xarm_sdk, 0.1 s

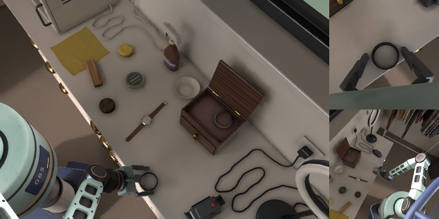R 500 36 16, 67 23 -71, 32 -95 0, 80. Camera 574 -168 1066, -4 43 -90, 99 12 1
arm.set_servo_cartesian([500.3, 36.5, 16.5, -179.8, -45.0, 18.7])
arm.set_gripper_position(850)

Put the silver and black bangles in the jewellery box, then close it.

arm.set_servo_cartesian([500.5, 36.5, 16.1, -179.9, -45.0, 18.7])
arm.set_gripper_position(605)
